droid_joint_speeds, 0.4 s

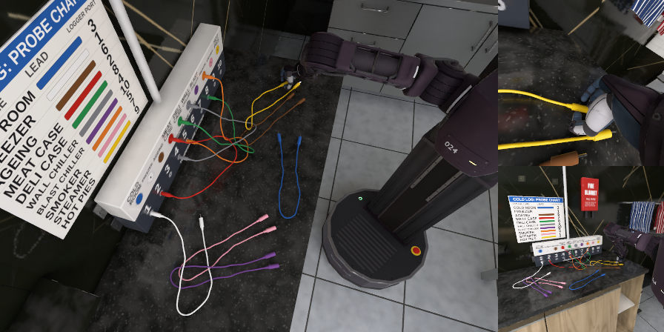R joints 108 45 125 105 -24 -35 -83, 167 -638 1, 28 -12 -95, -38 -93 0, 13, tips 14 21 90, 14 57 91, 6 37 62, -8 34 55, -18 33 50. Torso joints 738. Base. Camera 802 0 903, -28 -41 -87, -79 61 -3

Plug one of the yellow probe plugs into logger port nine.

[-0.05, 0.01, 0.04, -0.02, 0.05, -0.01, 0.00, 0.84, 0.000, 0.000, 0.000, 0.000, 0.000, 0.000, -0.001, 0.002, 0.004, 0.000, 0.000, 0.000, 0.000, 0.000, 0.000, 0.000, 0.000, 0.000, 0.000]
